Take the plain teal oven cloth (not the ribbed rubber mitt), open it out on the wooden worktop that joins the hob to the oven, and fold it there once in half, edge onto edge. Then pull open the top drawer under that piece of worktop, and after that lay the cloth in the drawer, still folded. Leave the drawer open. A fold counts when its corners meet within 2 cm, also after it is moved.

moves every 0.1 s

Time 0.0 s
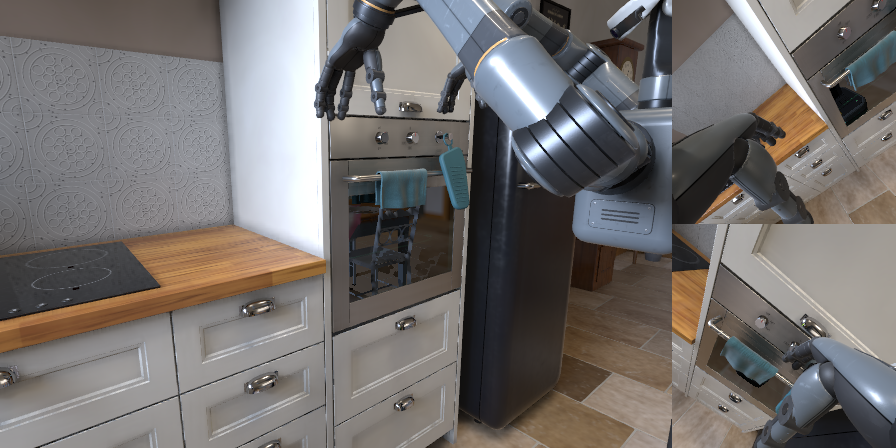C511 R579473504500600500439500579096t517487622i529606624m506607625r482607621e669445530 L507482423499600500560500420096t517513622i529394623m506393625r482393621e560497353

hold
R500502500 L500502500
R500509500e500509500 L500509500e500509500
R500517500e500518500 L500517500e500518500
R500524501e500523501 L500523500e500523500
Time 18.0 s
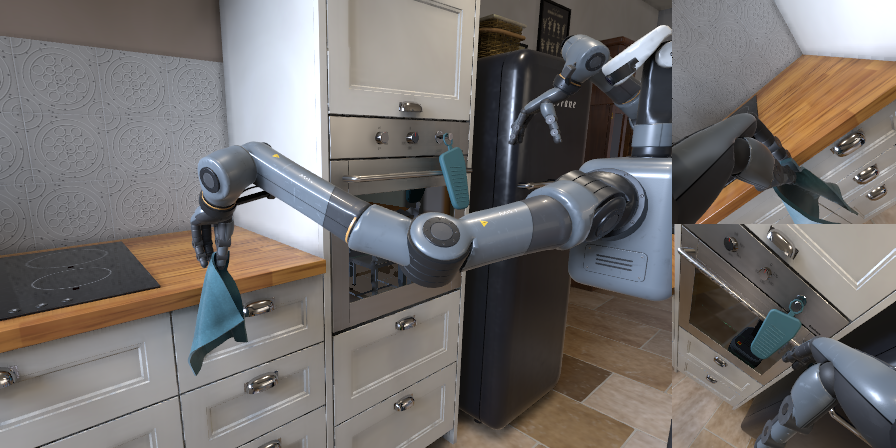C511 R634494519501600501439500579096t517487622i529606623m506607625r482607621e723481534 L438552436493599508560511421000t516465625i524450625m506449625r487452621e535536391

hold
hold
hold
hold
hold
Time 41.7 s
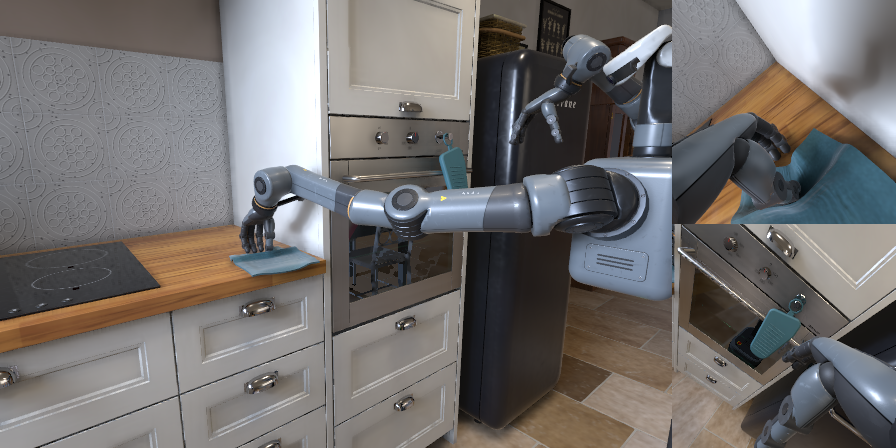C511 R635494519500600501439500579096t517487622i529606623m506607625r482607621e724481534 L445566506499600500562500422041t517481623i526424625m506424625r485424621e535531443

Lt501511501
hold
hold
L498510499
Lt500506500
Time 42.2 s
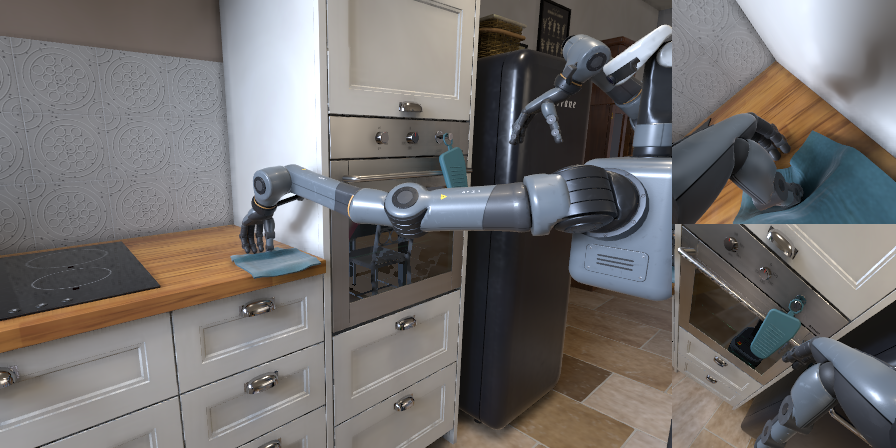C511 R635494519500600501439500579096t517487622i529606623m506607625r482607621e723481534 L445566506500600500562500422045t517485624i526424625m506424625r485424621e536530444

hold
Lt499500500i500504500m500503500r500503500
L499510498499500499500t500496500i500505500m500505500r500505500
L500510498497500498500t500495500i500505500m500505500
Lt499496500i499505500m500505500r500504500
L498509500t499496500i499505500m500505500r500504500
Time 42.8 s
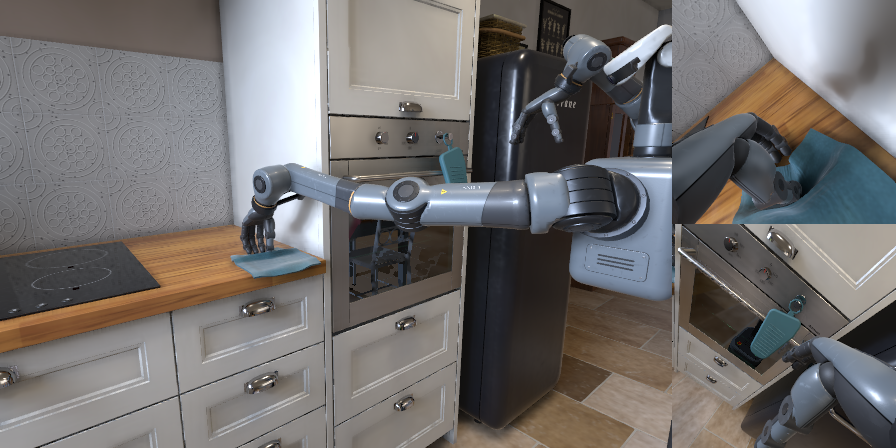C511 R635494519500600501439500579096t517487622i529606623m506607625r482607621e723481534 L446566505501600497562497422037t517482624i526429625m506429624r485429621e536527446

Lt500495500i499505500m500505500r500504500
L498509499500500499500i499506500m500505500r500504500
Lt500494500i499507500m500505500r500504500
Lt500494500i499507500m500505500r500504500
Lt500494500i499508499m500505500r500504500
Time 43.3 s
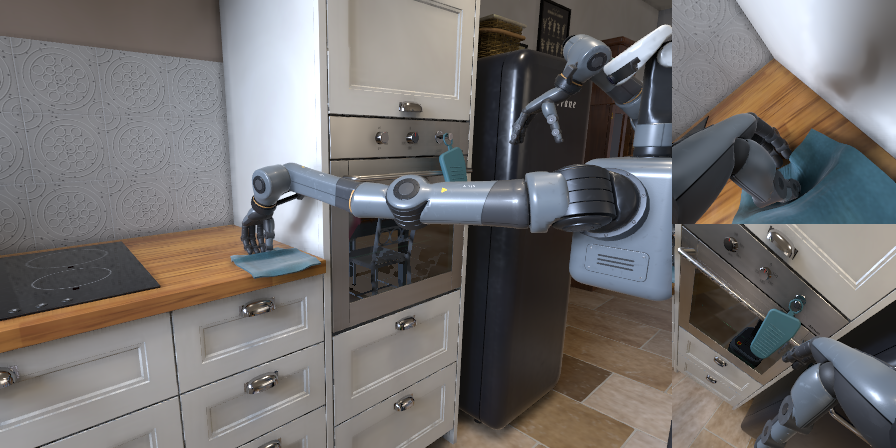C511 R635494519500600501439500579096t517487622i529606623m506607625r482607621e723481534 L446566506502600498562497422027t516479624i525434626m506437625r486435621e537526447

Lt500493500i499509499m500505500r500504500
Lt500498500i499508499m500505500r500504500
Li499506500m500505500r500504500
Li499505500m500505500r500504500
Li499505500m500505500r500505500
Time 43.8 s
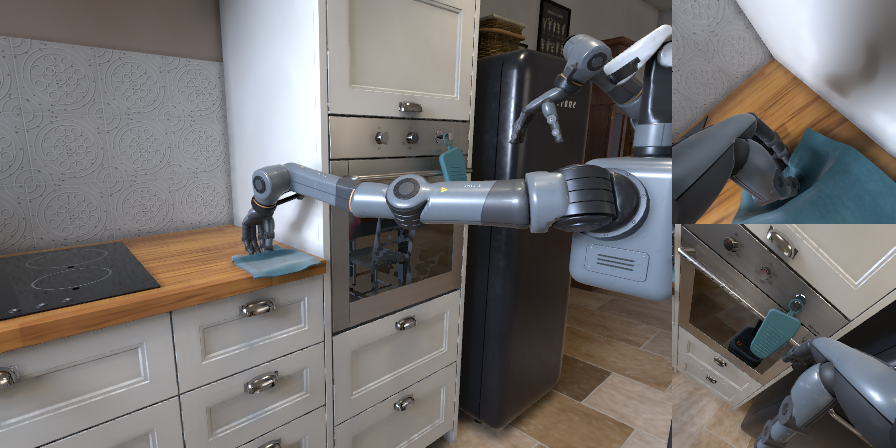C511 R635494519500600501439500579096t517487622i529606623m506607625r482607621e724481534 L446566505502600497562496422016t516477624i524445625m506444625r486440621e537526447

Li499506500m500506500r500505500
Li499506499m500506500r500505500
Li500506499m500506500r500505500
Lt501492499i500503499m500501499r501508500
Lt501487498i500505498m500501498
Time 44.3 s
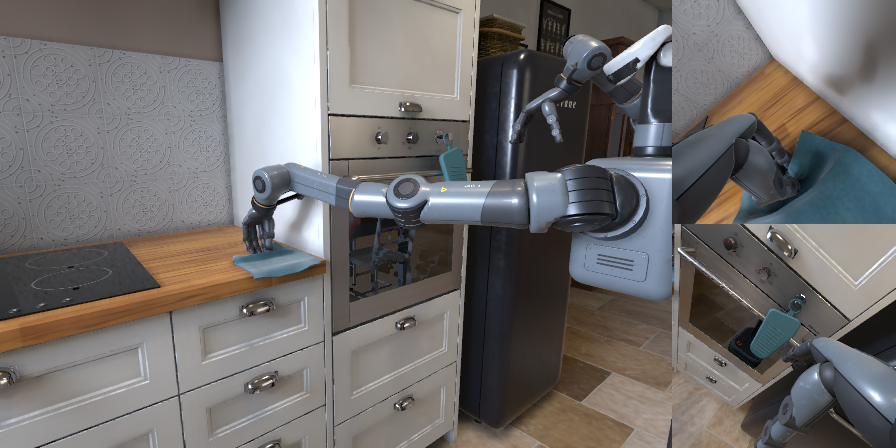C511 R635494519500600501439500580096t517487622i529606623m506607625r482607621e724481534 L446566506502600497562496422009t516477624i524452624m506451625r487448621e537526447

L498509499t502482497i500506498m500502498
Lt502484497m500503499
hold
Lt502486497m500503499
Li500506498m500503499
hold
Lm500503499
L497509500t502484496i499507497m500504498
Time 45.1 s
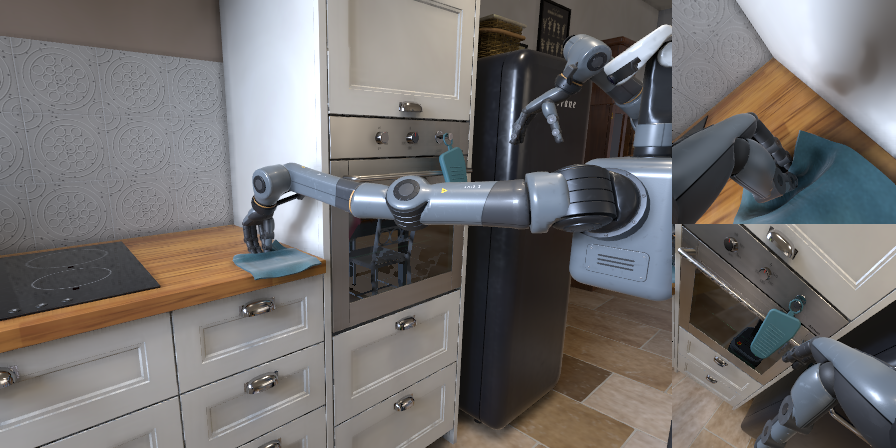C511 R635494518500600501439500579096t517487622i529606623m506607625r482607621e723481534 L446566505502600497562496422003t516472624i523453624m506452624r487453621e536527447

L498508499t502483496
L499506499501500501500
L499505498
L500504497
L500503498501500500500
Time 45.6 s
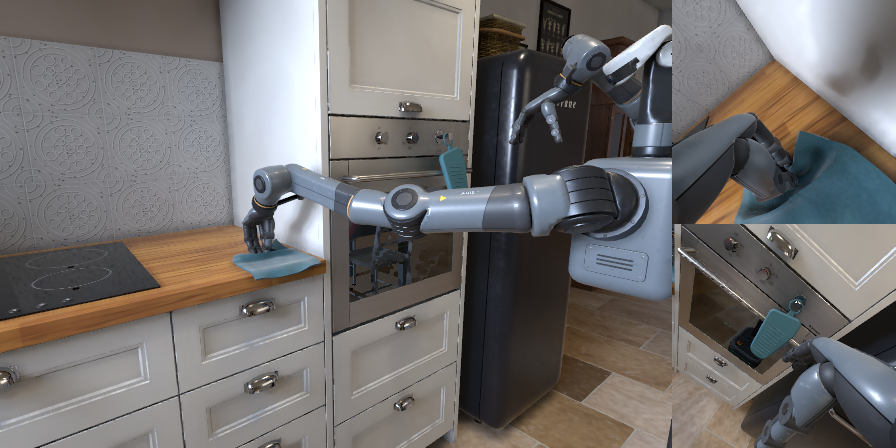C511 R634494519500600501439500579096t517487622i529606623m506607625r482607621e724481534 L446566505501600498562497422002t516470624i523453624m506453624r487453621e535531443

L500503498m500504499
hold
hold
Lt502483495
hold
hold
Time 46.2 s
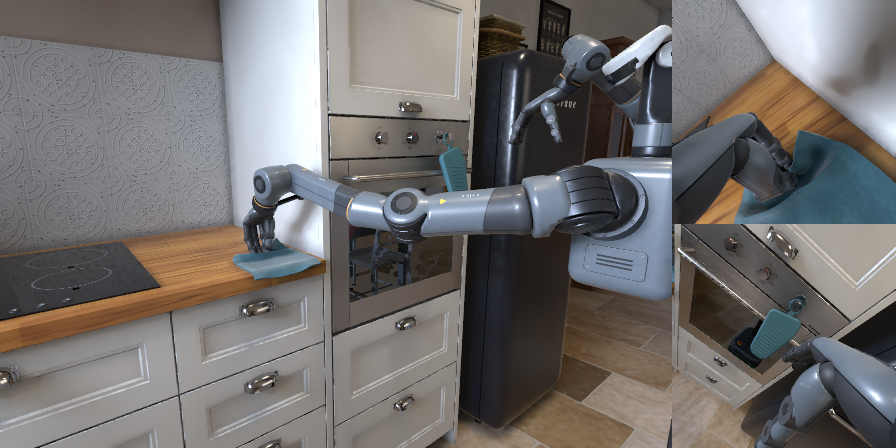C511 R634494519500600501439500579096t517487622i529606623m506607625r482607621e723481534 L446566505501600499562498422000t516470624i524453624m506454624r487453621e535532441

L498501501503500502500
L494497505506499505500
L491495509510499508500
L489496513512500509500
L488498514513500509500
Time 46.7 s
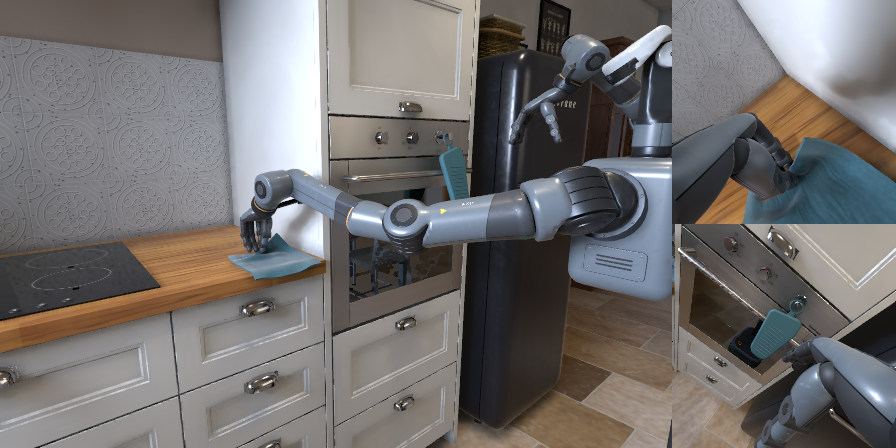C511 R634494519501600501439500579096t517487622i529606623m506607625r482607621e723481534 L442564509490599513561517423000t516470624i524452624m506455624r487453621e535537438

L488498516513500510500
L488498515512499510500
L488499515512499509500
L490499512510500507500
hold
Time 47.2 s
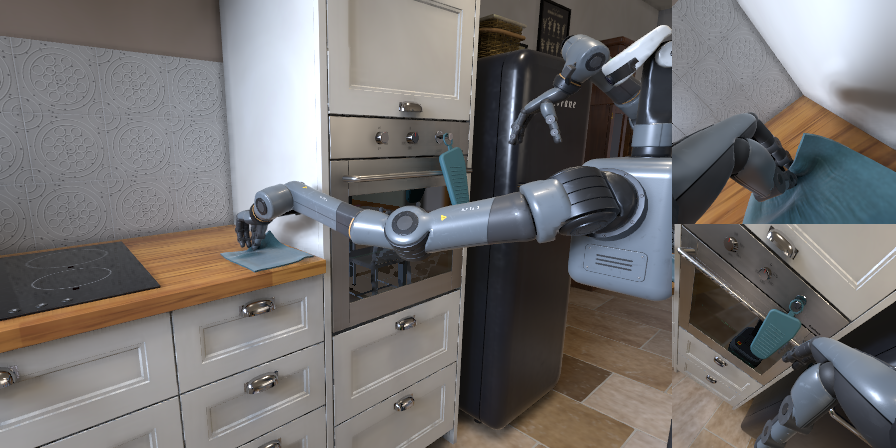C511 R634494519501600501439500579096t517487622i529606623m506607625r482607621e723481534 L436563517475592532557540428000t516469624i524452624m506455624r487453621e536541439

hold
hold
hold
hold
hold
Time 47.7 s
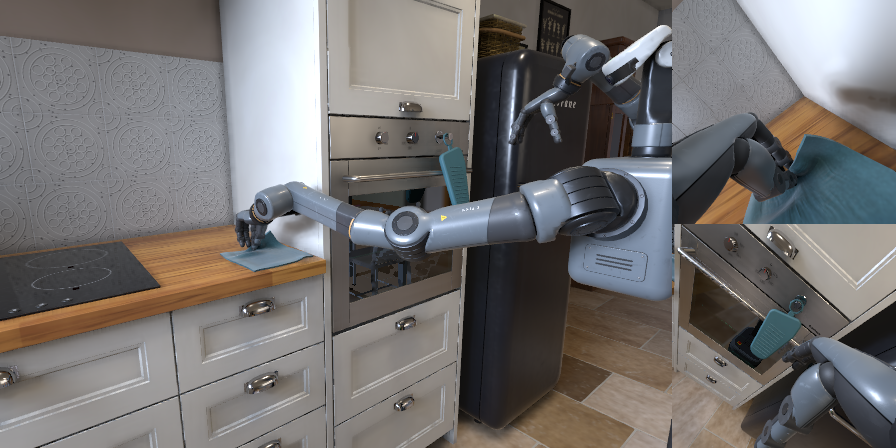C511 R634494519501600501439500579096t517487622i529606623m506607625r482607621e723481534 L436563517475591532557540428000t516469624i524452624m506455624r487453621e536541439

hold
L504492495501500501500
L508485490502500502500e496514475
L510483486503499502500
L512485484504499502500
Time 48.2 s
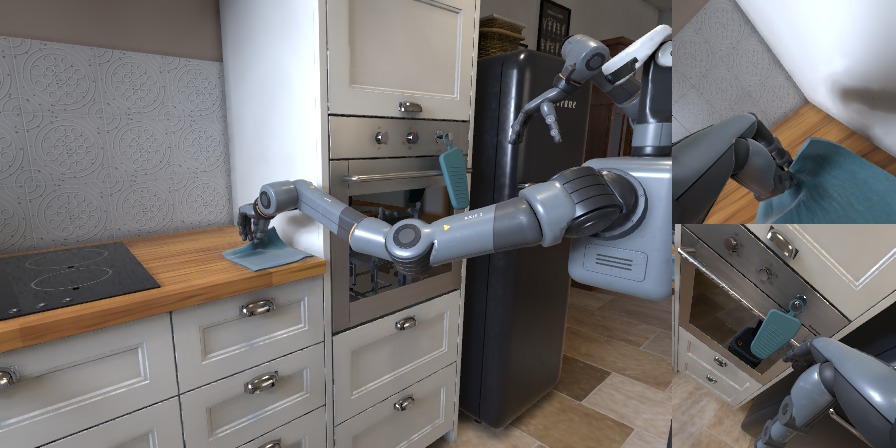C511 R634494519501600501439500579096t517487622i529606623m506607625r482607621e723481534 L439557513472590534556544430000t516469624i524452624m506455624r487453621e535546430

L514488482504499503500
L516490480505498504500
L518492479505498504500
L517493479505498504500
L510495487
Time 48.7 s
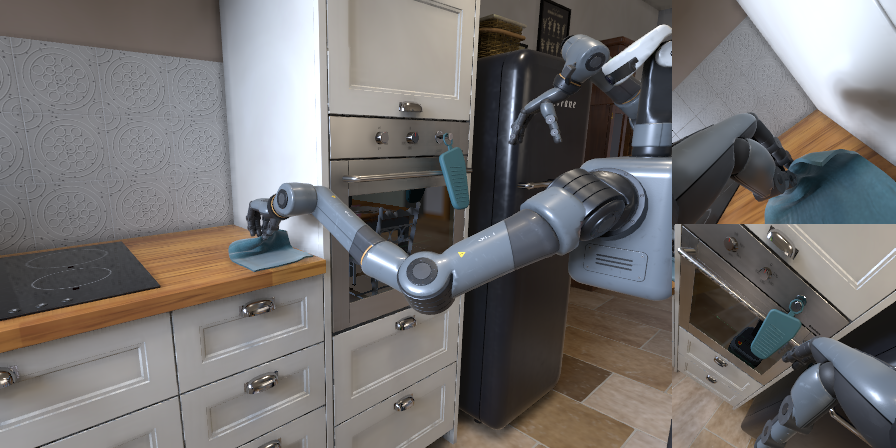C511 R634494519501600501439500579096t517487622i529606623m506607625r482607621e723481534 L448552504464584541555554436000t516469624i524452624m506455624r487453621e538557413

Lt502485496
L500500501
hold
hold
hold
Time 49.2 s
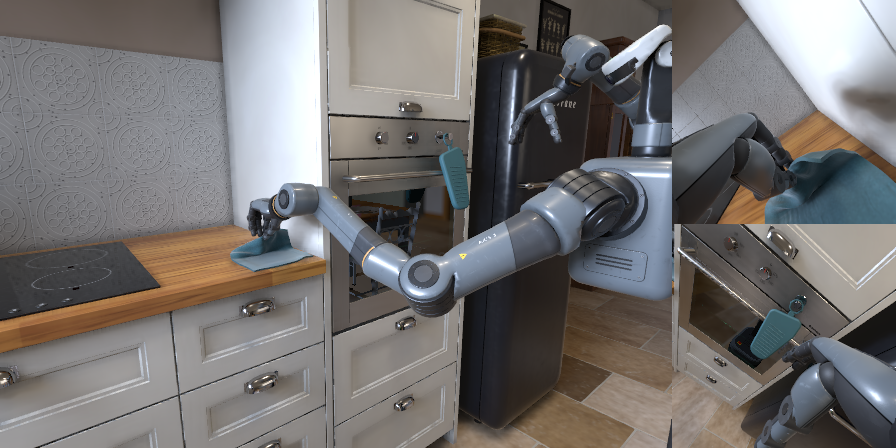C511 R634494519501600501439500579096t517487622i529606623m506607625r482607621e724481534 L448552503465584541555554436000t516469624i524451624m506455624r487453621e539558412

L500500500501500500500
L500500500
hold
hold
hold
hold
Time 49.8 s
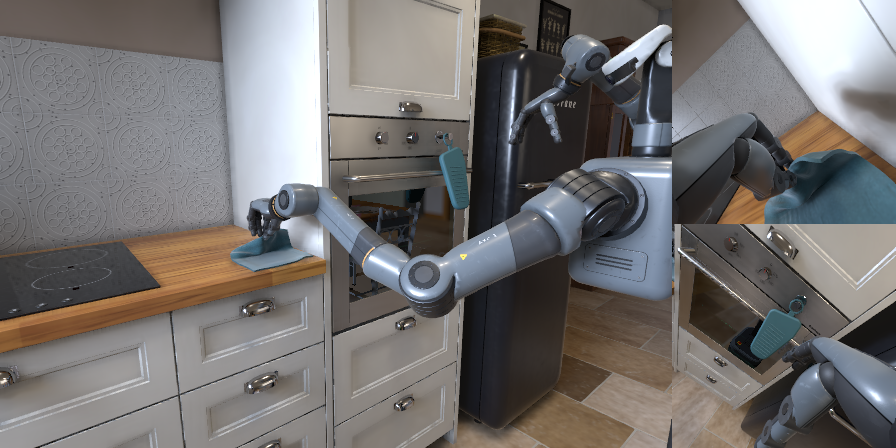C511 R634494519501600501439500579096t517487622i529606623m506607625r482607621e724481534 L448552503465584542555555436000t516469624i524451624m506455624r487453621e539558412

hold
L504494495497497505500
L508488490495493509500
L510486488494491510500
L510488491494491510500
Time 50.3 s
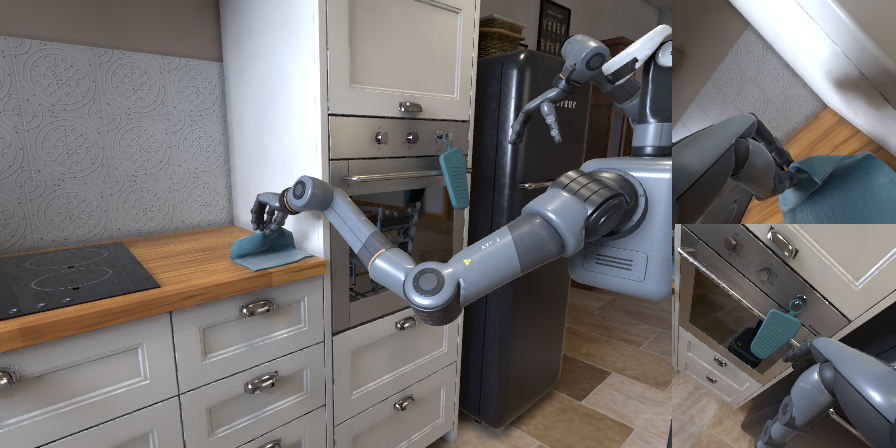C511 R634494519501600501439500579096t517487622i529606623m506607625r482607621e723481534 L451548499451581532554557438000t516469624i524451624m506455624r487453621e541561409

L508492494493490510500
L506495497492489510500
L505496498492488510500
L505495498492488510500
L505495498492488510500
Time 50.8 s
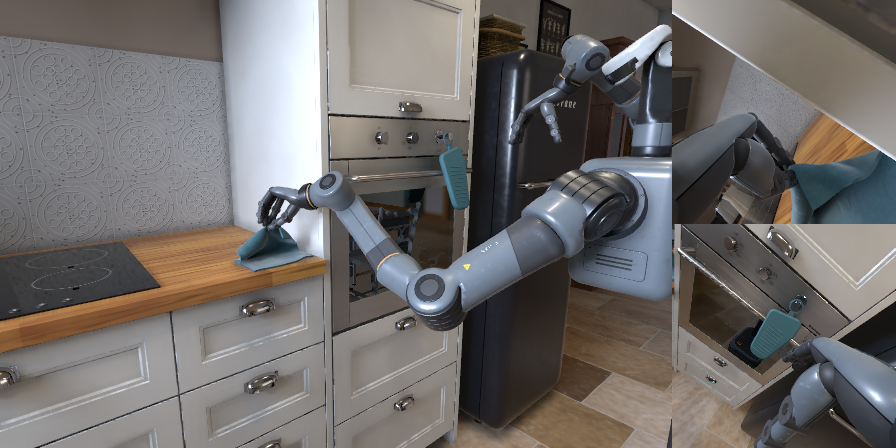C511 R634494519501600501439500579096t517487622i529606623m506607625r482607621e723481534 L453544497433573508556558441000t516469624i524452624m506456623r487453621e543564412

L505495498493489509500
L503497499495493506500
hold
hold
hold
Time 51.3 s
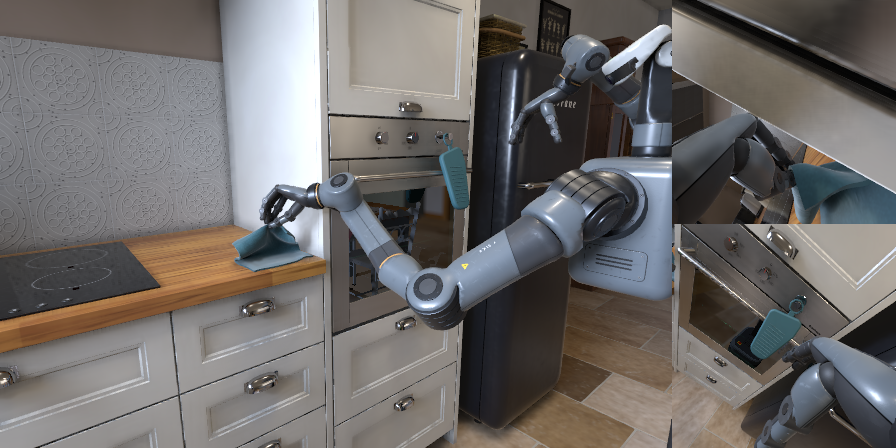C511 R634494519501600501439500579096t517487622i529606623m506607625r482607621e724481534 L454543496427568498557559442000t516469624i524452624m506457623r487453621e543565414

hold
hold
hold
hold
hold
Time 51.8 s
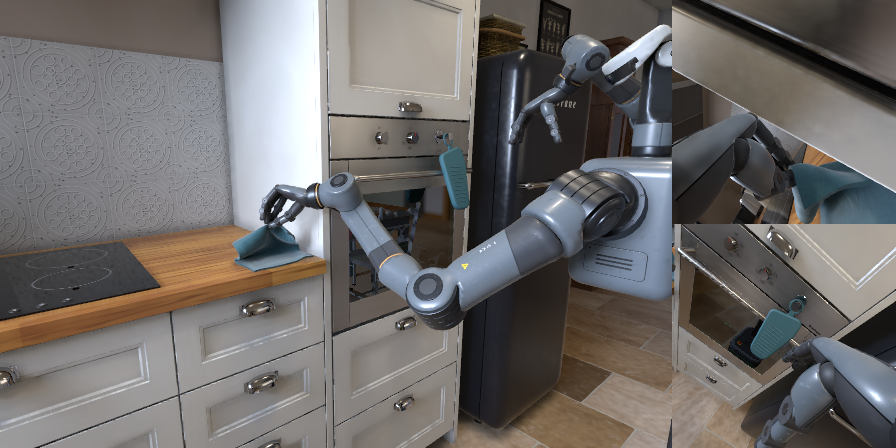C511 R634494519501600501439500579096t517487622i529606623m506607625r482607621e724481534 L454543496427568498557559442000t516469624i524452624m506457623r487453621e543565414

hold
hold
hold
hold
hold
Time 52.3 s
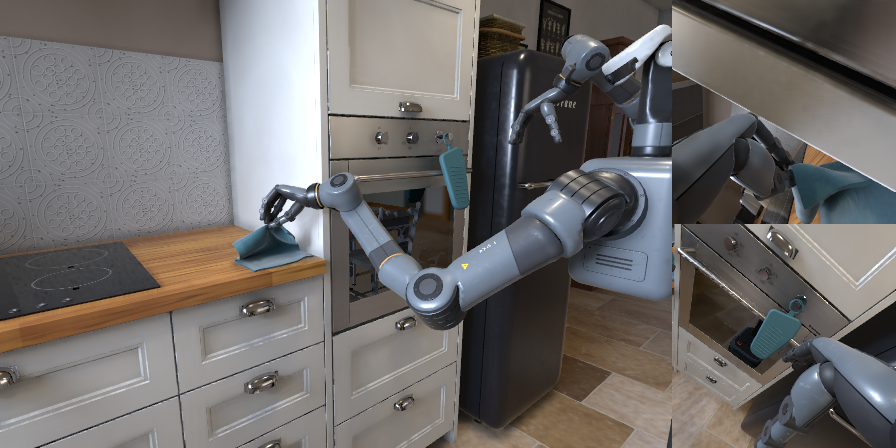C511 R634494519501600501439500579096t517487622i529606623m506607625r482607621e724481534 L454543496427568498557559442000t516469624i524452624m506457623r487453621e543565414

hold
hold
hold
L506504494503499502500
L512508487506498504500
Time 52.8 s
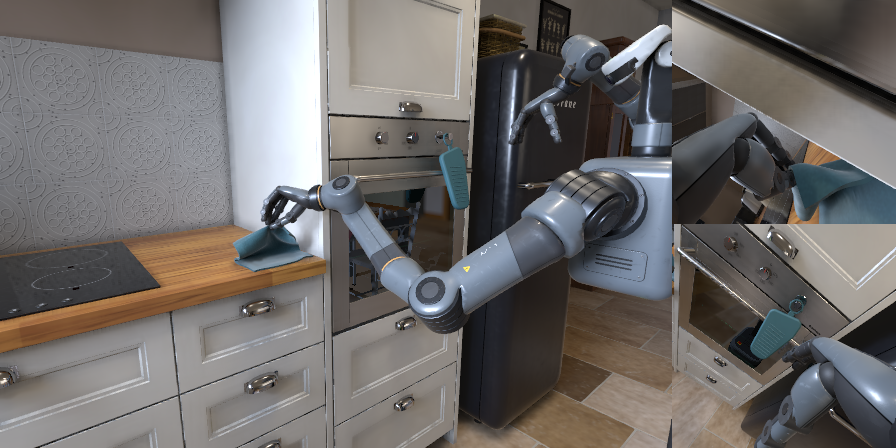C511 R634494519501600501439500579096t517487622i529606623m506607625r482607621e724481534 L456544495426567500556561444000t516469624i524452624m506457623r487453621e544566413

L514511484507498505500
L513512485507498505500
L511515488506499504500
L510516489507500504500
L510516489507500505500
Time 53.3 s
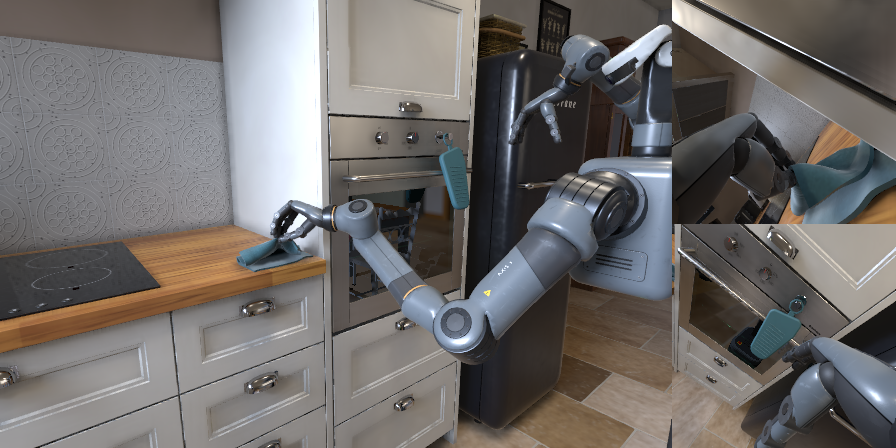C511 R634494519501600501439500579096t517487622i529606623m506607625r482607621e723481534 L463552489421560507551573454000t516468624i524452624m506456623r487453621e554576404

L509515489506499505500e519515487
L505509493504499503500e510508492
hold
hold
hold
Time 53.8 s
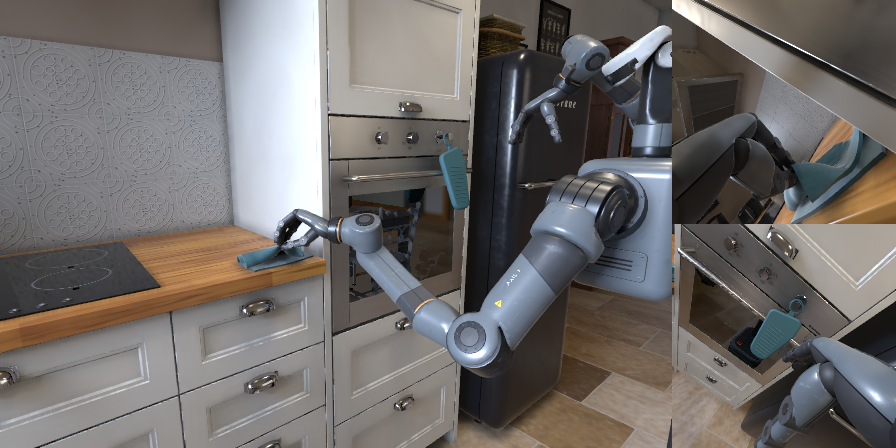C511 R634494519501600501439500579096t517487622i529606623m506607625r482607621e723481534 L464555486418557509548577458000t515468624i524451624m506456623r487453621e559581401

hold
L501501506503499497500
L501503512506497495500
L500505515507496494500
L500504515506496494500t503485496
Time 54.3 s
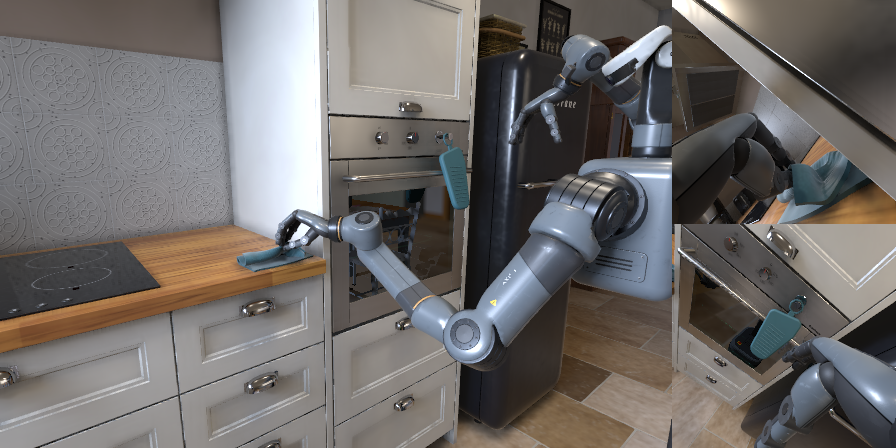C511 R634494519501600501439500579096t517487622i529606623m506607625r482607621e723481534 L465556491422562511555576466000t515468624i524451624m506456623r487453621e559582407

L500504514506496493500
L501503512507496494500
L501502508
L500501503501499499500
hold
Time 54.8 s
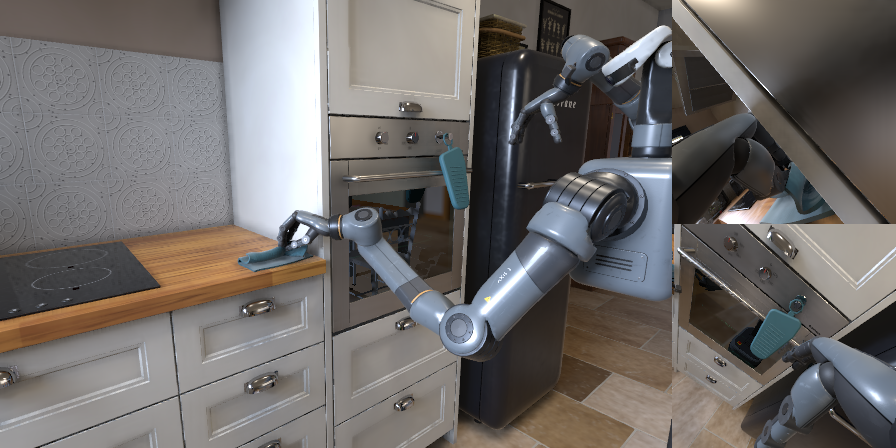C511 R634494519501600501439500579096t517487622i529606623m506607625r482607621e723481534 L465558496426566512562574474000t515468624i524451624m506456623r487453621e560582415

hold
hold
hold
L495492498499507497500
L490485497497514495500
L489481496496517495500
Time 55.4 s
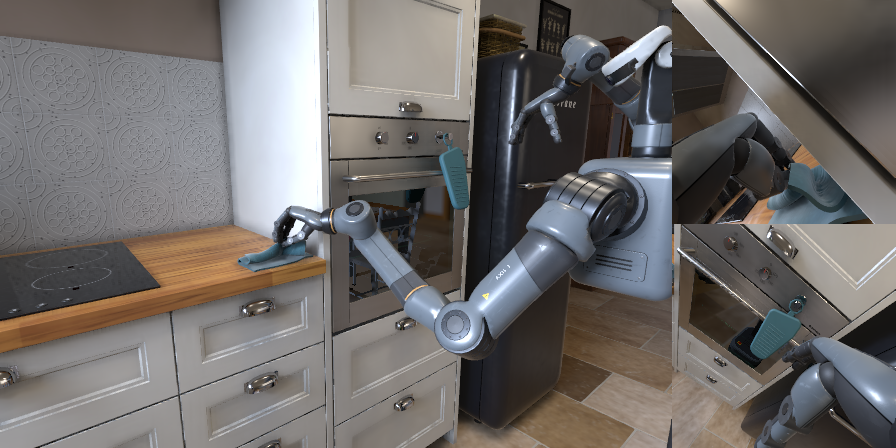C511 R634494519500600501439500579096t517487622i529606623m506607625r482607621e723481534 L462554495431570519561570464000t515468624i524451624m506456623r487453621e557580412

L489481497496518494500
L487483500497518494500
L485485505497518494500
L482489510497518493500
L479491514497518492500
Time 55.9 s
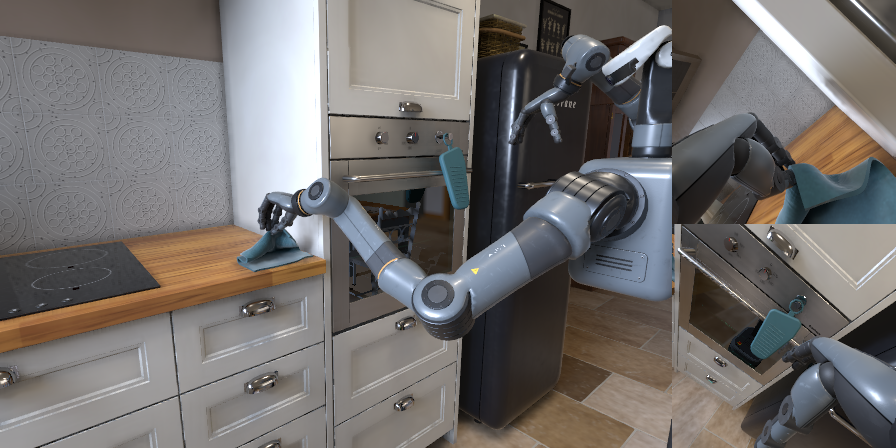C511 R634494519500600501439500579096t517487622i529606623m506607625r482607621e723481534 L454547497449579534554560441000t516468624i524451624m506456623r487453621e543564404

L478495517497515492500
L478498519497512492500
L479504522497508493500
L480508524496505493500
L482513525496503493500
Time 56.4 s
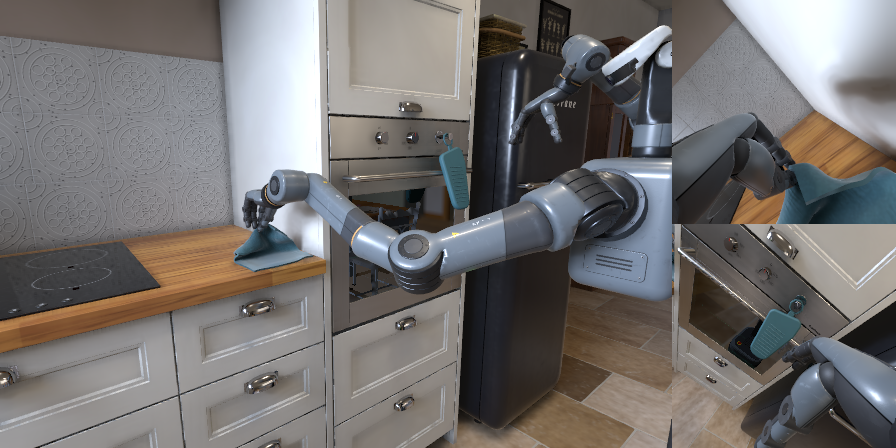C511 R634494519500600501439500579096t517487622i529606623m506607625r482607621e723481534 L443548507466587535551549429000t516468624i524451624m506457623r487453621e534548415

L483515523497502494500
L486518520498500495500
L488519517499499496500
L491520514499499497500
L493519511500499497500
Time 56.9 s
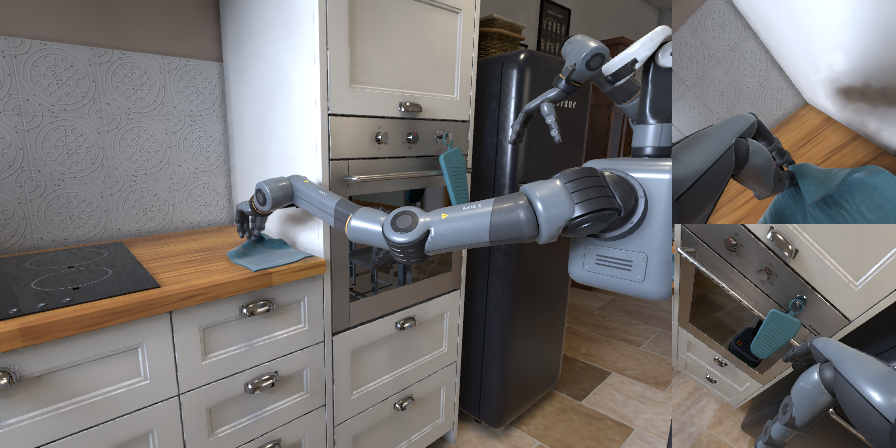C511 R634494519501600501439500579096t517487622i529606623m506607625r482607621e723481534 L436558516474590533555543428000t516468624i524451624m506457623r487453621e534540432

L495518508500498498500
L496516506500498500500
L498510503
hold
hold
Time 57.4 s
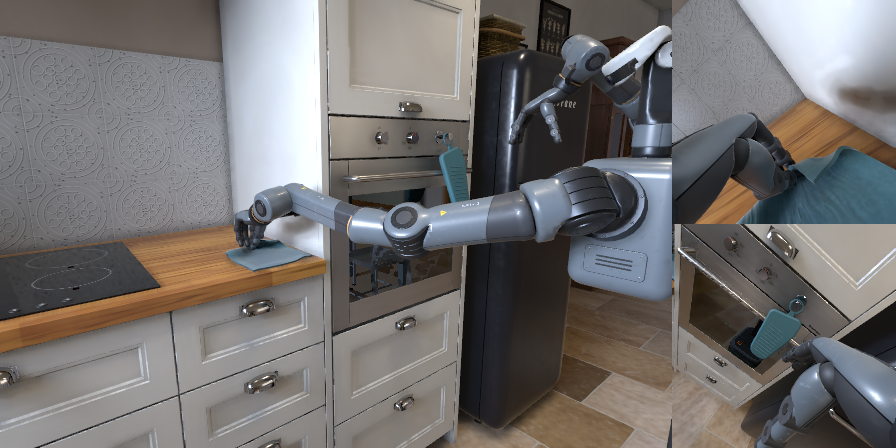C511 R634494519501600501439500579096t517487622i529606623m506607625r482607621e723481534 L435563518474591533556542429000t516468624i524451624m506457623r487453621e535539438

hold
hold
hold
hold
L499499501
L499498501501501500500t502489497i500504499m500496501r500496501
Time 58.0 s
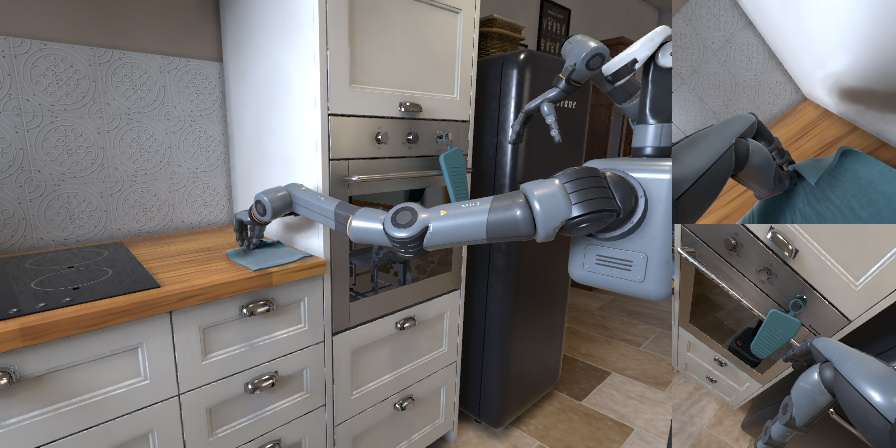C511 R634494519501600501439500579096t517487622i529606623m506607625r482607621e723481534 L434563518474591533556542429000t516468624i524451624m506457623r487453621e535539438

L500496502501501501500t501500499i501488502m500488501r499485502
L500495502501501501500t501511500i502478501m500472502r498476501
L500492502t501515500i502476500m500476501r498477500
L500488501i502482499m500485500
L503487497498501499500t500506500m500491500r499493499
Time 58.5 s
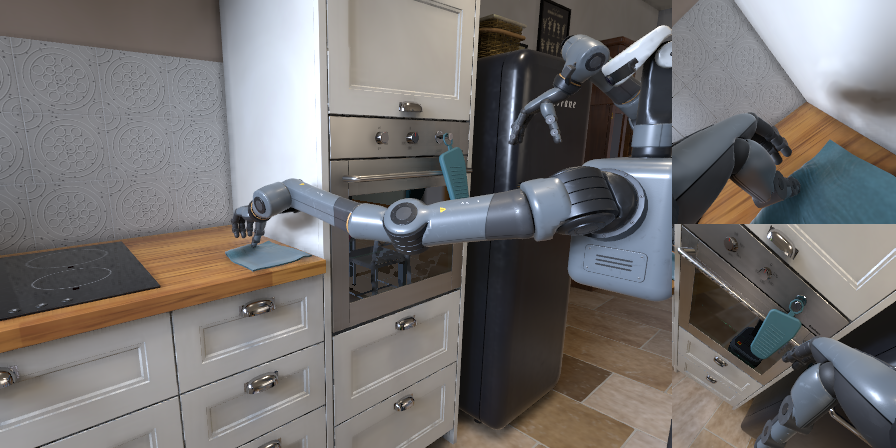C511 R634494519501600501439500579096t517487622i529606623m506607625r482607621e723481534 L434560519473590535555544429035t517480624i526428625m506430625r485427622e535537439

L507488492495501497500
L513489485492501494500
L518491479489502492500m500498500
L520491476487503491500i500501500
L519493477487503491500
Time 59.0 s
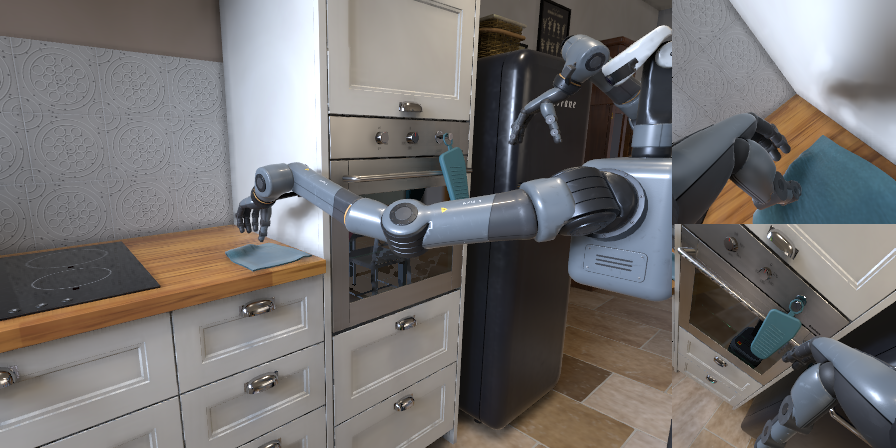C511 R634494519501600501439500579096t517487622i529606623m506607625r482607621e723481534 L442554510484597521557526422041t517482624i526425625m506425625r485425621e533536432

L512495486492501494500
L505498495
hold
hold
L505515497494501496500
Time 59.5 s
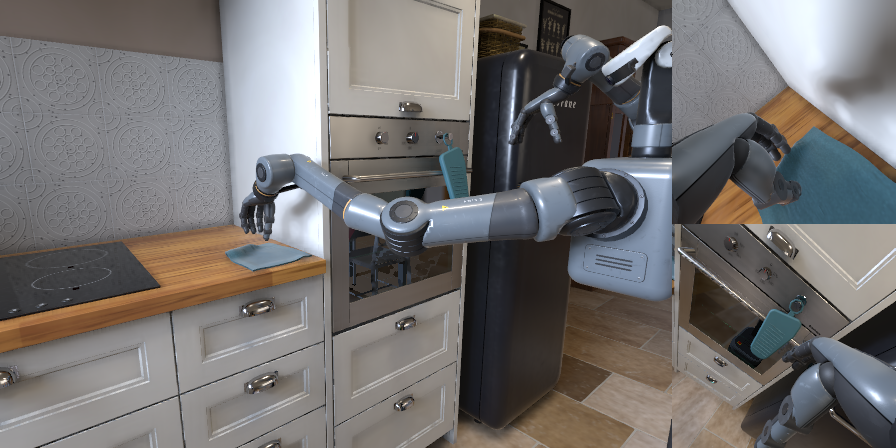C511 R634494519501600501439500579096t517487622i529606623m506607625r482607621e723481534 L445553506490598514558517420040t517482624i526425625m506425625r485425621e532535430

L510528495489501493500
L509528496491500494500
L505520498495500496500
L503516499497500498500
L503513498498500498500e500501498
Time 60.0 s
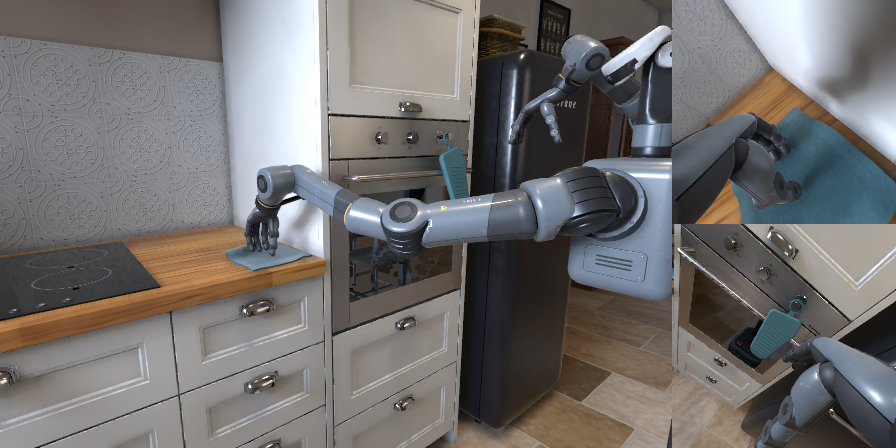C511 R634494519501600501439500579096t517487622i529606623m506607625r482607621e723481534 L449565504499600502558502418040t517482624i526425625m506425625r485425621e533536433

L507508491498501499500
L512506483499502499500
L514506478500503499500t500502500m500501500
L515506476500503499500
L515506476499503499500t500503501
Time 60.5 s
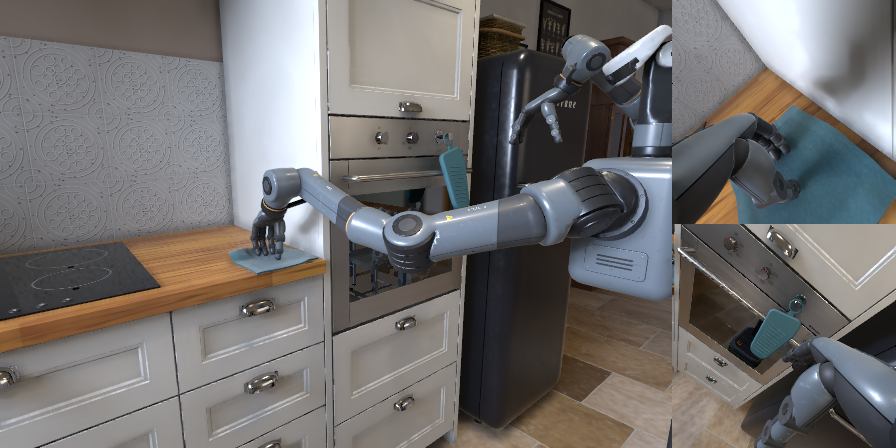C511 R634494519500600501439500579096t517487622i529606623m506607625r482607621e724481534 L455566497499600501555501416038t517479623i526425625m506424625r485425621e532541419

L516506477499503499500t500504501
L516505478499503499500t500505501
L514504480499503499500m500501500
L507497488500501500500t500506500i500499500
L499490498501499500500m500501500
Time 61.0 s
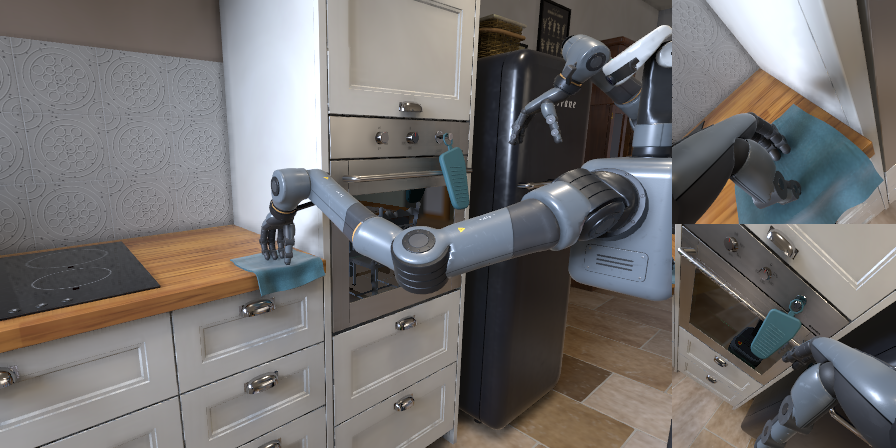C511 R634494519501600501439500579096t517487622i529606623m506607625r482607621e723481534 L462566487499600500551501414041t517482624i526425625m506425625r485425621e534545406

L489486512502496500500t500503500
L480487523502495500500t500498500i500501500
L476493528501494500500i500501500m500499500
L475498528500494500500t500497500
L477503526499494500500
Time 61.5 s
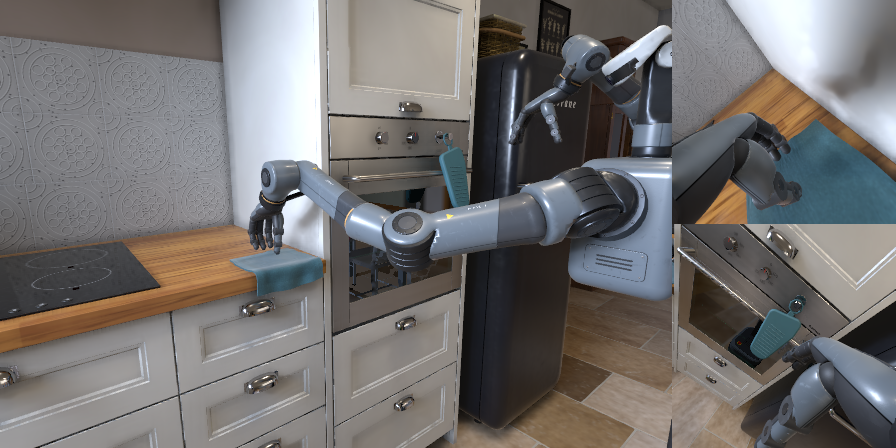C511 R634494519501600501439500580096t517487622i529606623m506607625r482607621e723481534 L452561498500600502559502419041t517483624i526425625m506425625r485425621e532538422

L480507523498495500500
L486510516497496500500
L492511509498498499500
L496512504498499499500
L498511502
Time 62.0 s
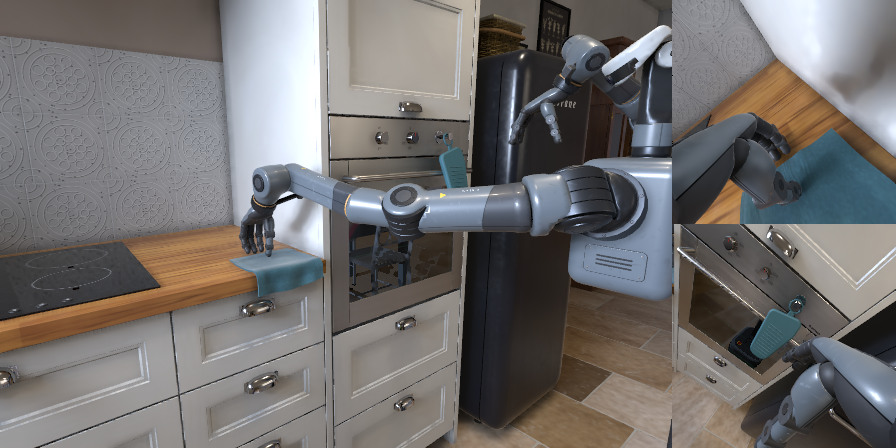C511 R634494519501600501439500579096t517487622i529606623m506607625r482607621e723481534 L445566505502600498564497423041t517482624i526425625m506425625r485425621e534529441

L499507501499500500500
hold
L499507500
hold
Li500499500
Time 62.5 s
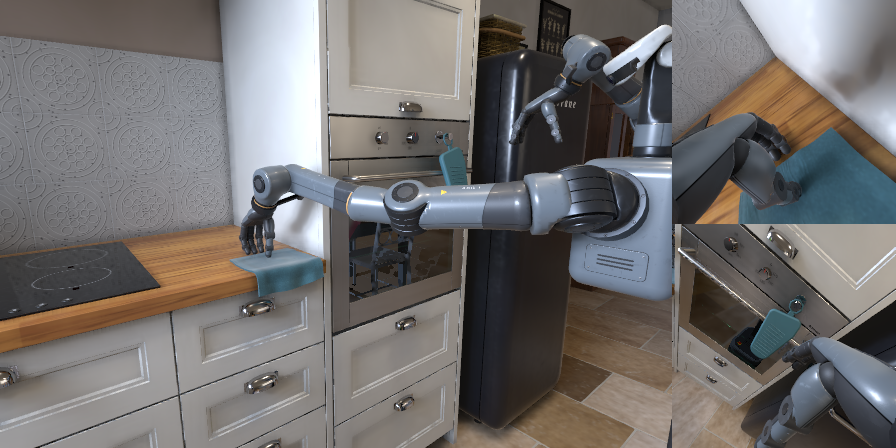C511 R634494519500600501439500579096t517487622i529606623m506607625r482607621e723481534 L445566505502600498564497423041t517482624i526426625m506425624r485425621e535528442

Lt500498500m500500501
hold
Lt501498500
hold
hold
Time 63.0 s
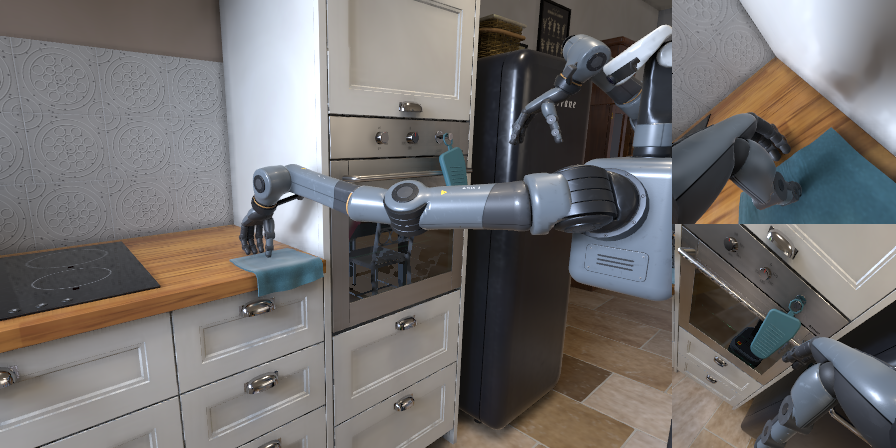C511 R634494519500600501439500579096t517487622i529606623m506607625r482607621e723481534 L445566505502600498564497423041t517482624i526425625m506425625r485425621e535529442

hold
hold
Lt501497500
hold
Li500502500m500502500r500502500
Lt500494500i500505500m500505500r500506500
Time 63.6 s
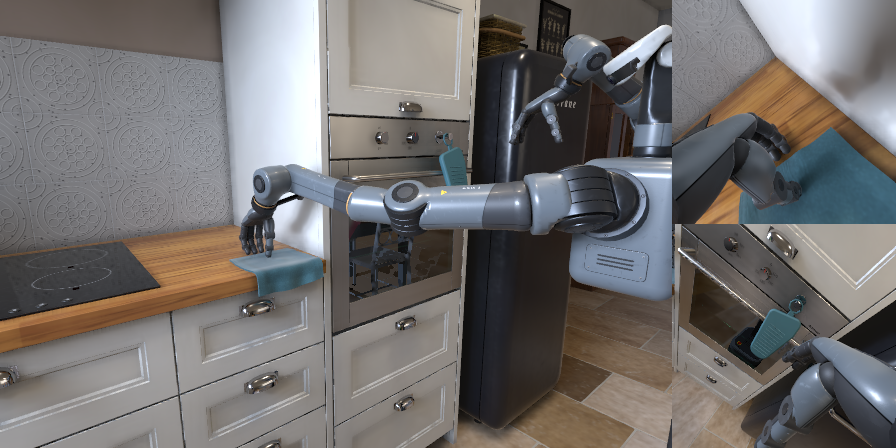C511 R635494519500600501439500579096t517487622i529606623m506607625r482607621e723481534 L445566505501600497563497423041t517482624i526425625m506425625r485425621e535529442

hold
Li500505500m500505500r501506500
Lt500499500i500505500m500505500r501506500
Li500505500m500505500r501506500
Li500505500m500505500r501506500
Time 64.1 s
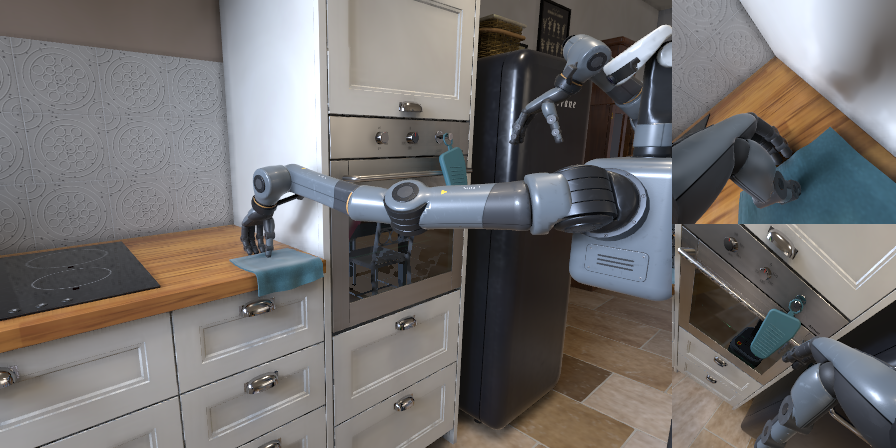C511 R635494519500600501439500579096t517487622i529606623m506607625r482607621e723481534 L446566505502600497564497423032t516481624i525433625m506433624r486435621e535528443

Li499505500m500505500r501506500
Li499506500m500505500r501506500
Li499506500m500505500r501506500
Li499506500m500505500r501506500
Li499507500m500505500r501506499
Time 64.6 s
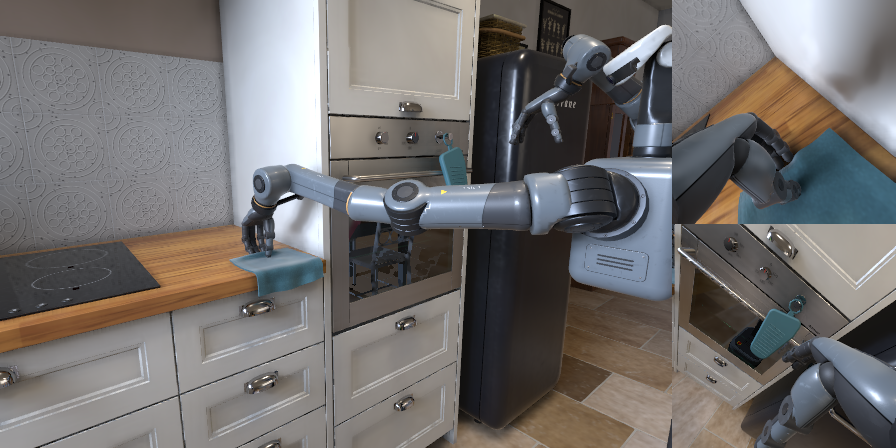C511 R634494519500600501439500579096t517487622i529606623m506607625r482607621e723481534 L446566505502600497564497423026t516481624i525439625m506440625r487443621e535528443

Li499507500m500505500r501506499
Li499508499m500505500r501506500
L499507499i499509499m500505500
Li499508499m500505500r500504500
Lm500505500
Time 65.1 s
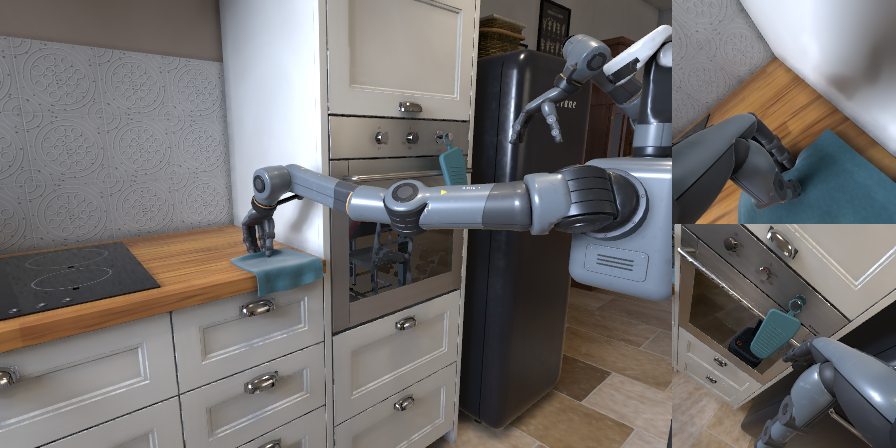C511 R634494519500600501439500579096t517487622i529606623m506607625r482607621e723481534 L446566505502600497564497423016t516481624i524450625m506447625r487451621e535528443

Lm500505500
Lt501489499i500502499m500501499
Lt501483497i500504498m500502498
Lt502478496i500506497m500503498
hold
